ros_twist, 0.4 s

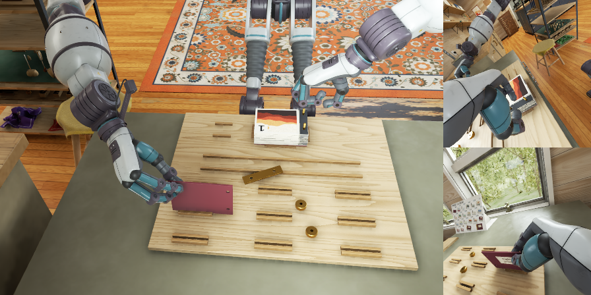R 882 -230 107, 1 77 -64, 100 -1 -1, 0, tips 22 48 153, 29 66 155, 6 67 154. L 592 91 100, 1 -1 -100, -1 100 -1, 13, tips 24 -34 133, 26 -82 135, 9 -54 93. Base. Camera 1431 -30 772, -71 -11 -70, -11 99 -5

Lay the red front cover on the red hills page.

right_twist: {linear: {x: -0.088, y: 0.062, z: 0.082}, angular: {x: 0.00, y: 0.52, z: -0.03}}
right_gripper: {position: 0.000}
right_thumb: {thumb_x: 0.000, thumb_y: 0.000, thumb_z: 0.000}
right_index: {index_x: 0.000, index_y: 0.000, index_z: 0.000}
right_middle: {middle_x: 0.000, middle_y: 0.000, middle_z: 0.000}
left_twist: {linear: {x: 0.028, y: 0.160, z: 0.048}, angular: {x: 0.03, y: 0.02, z: -0.03}}
left_gripper: {position: 0.013}
left_thumb: {thumb_x: 0.000, thumb_y: 0.000, thumb_z: 0.000}
left_index: {index_x: 0.000, index_y: 0.000, index_z: 0.000}
left_middle: {middle_x: 0.000, middle_y: 0.000, middle_z: 0.000}
cmd_vel: {linear: {x: 0.000, y: 0.000}, angular: {z: 0.000}}
